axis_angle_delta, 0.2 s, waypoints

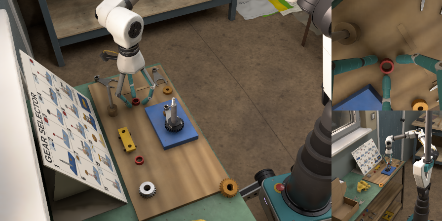R 603 -228 24, 0 0 -100, -83 -56 0, 38, tips 0 -25 200, 22 13 199, -22 12 199. Base. Camera 675 654 911, -13 -67 -73, -97 23 -4

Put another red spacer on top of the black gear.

position: 0.0 0.1 0.0; gripper: 2.8; thumb: 0.0 0.5 0.0; index: -0.4 -0.3 0.0; middle: 0.4 -0.2 0.0
base: 0.0 0.0 0.0
